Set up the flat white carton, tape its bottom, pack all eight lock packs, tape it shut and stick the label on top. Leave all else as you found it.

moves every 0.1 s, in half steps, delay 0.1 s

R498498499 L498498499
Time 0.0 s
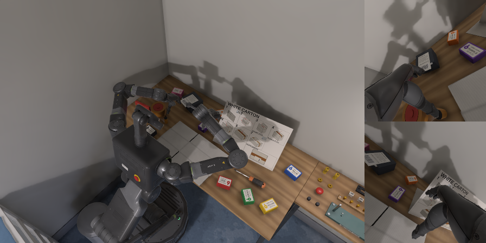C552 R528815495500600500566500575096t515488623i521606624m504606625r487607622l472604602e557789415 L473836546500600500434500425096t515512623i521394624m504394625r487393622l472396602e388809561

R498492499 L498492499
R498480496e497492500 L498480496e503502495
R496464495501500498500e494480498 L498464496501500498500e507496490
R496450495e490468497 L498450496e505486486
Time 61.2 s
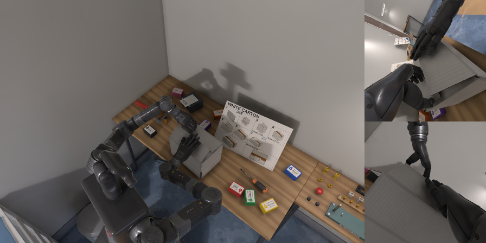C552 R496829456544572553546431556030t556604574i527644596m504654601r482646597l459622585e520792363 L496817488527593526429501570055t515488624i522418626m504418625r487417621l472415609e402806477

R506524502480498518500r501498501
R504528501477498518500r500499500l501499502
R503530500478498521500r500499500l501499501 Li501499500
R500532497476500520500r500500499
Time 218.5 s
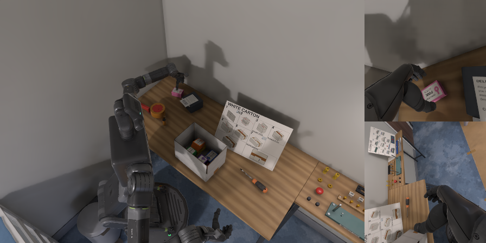C552 R531787341542536583550567446076t515501625i521592625m504592625r488593622l472593608e440805301 L483846610495599487461486409076t515498624i521408625m504408625r488407621l472406608e405798559

hold
L501500498
L502500497
hold
hold
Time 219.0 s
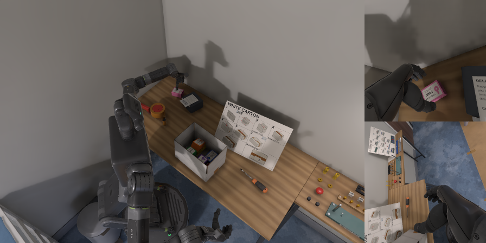C552 R531787341542536583550567446076t515501625i521592625m504592625r488593622l472593608e440805301 L483846610494599487461486409076t515498624i521408625m504408625r488407621l472406608e405798559

hold
L501520496500498500500
L499540492
L497560490500498500500
L498564496500498500500t500497500i500503500m500503500r500503500l500502501
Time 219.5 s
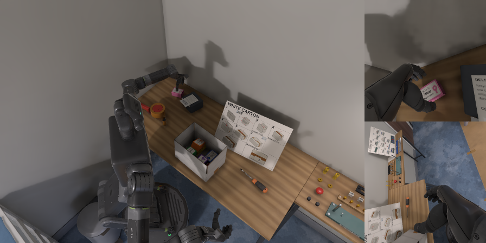C552 R531787341542536583550567446076t515501625i521592625m504592625r488593622l472593608e440805301 L482851609495599487462486409076t515498624i521408625m504408625r488407621l472406608e405801557

L500568497t500495500m500501500
L503560500t500498500m500502500r500502500
L503538500r500501500
L501516498
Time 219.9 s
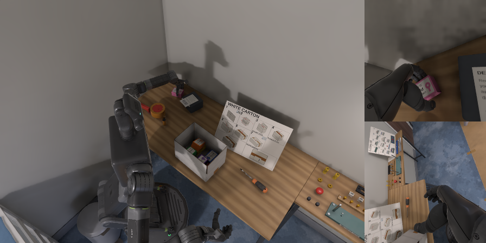C552 R531787341542536583550567446076t515501625i521592625m504592625r488593622l472593608e440805301 L482862608495599487462486408070t515495624i521411625m504410625r488410621l472408608e406806555

hold
Lt500497500i500504500m500503500r500503500l500503501
Lt500495500i500506500m500505500r500505500l500505501
Lt500495500i500506500m500505500r500505500l500505501
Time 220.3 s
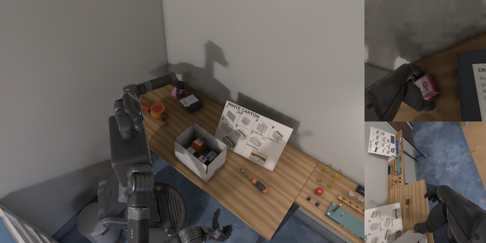C552 R531787341542536583550567446076t515501625i521592625m504592625r488593622l472593608e440805301 L482864608495599487462486408067t515494624i521413625m504412625r488412621l472410609e406807555

Lt500495500i500506500m500505500r500505500l500504500
Lt500495500i500506500m500505500r500505500l500504500
Lt500496500i500505500m500505500r500505500l500504500
Lt500496500i500501500m500505500r500505500l500504500
